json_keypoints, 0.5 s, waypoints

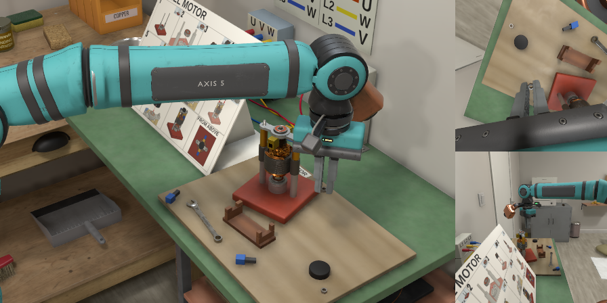R 699 -178 149, 0 -1 -100, -79 61 -1, 8. Camera 175 -961 853, 33 76 -56, 92 -40 0
{"arm": {"points": [698.9, -177.2, 268.8, 710.2, -186.9, 148.9, 687.8, -169.4, 148.8]}}

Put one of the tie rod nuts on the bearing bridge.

{"arm": {"points": [710.4, -75.6, 321.0, 719.7, -79.1, 201.0, 700.6, -73.1, 201.0]}}
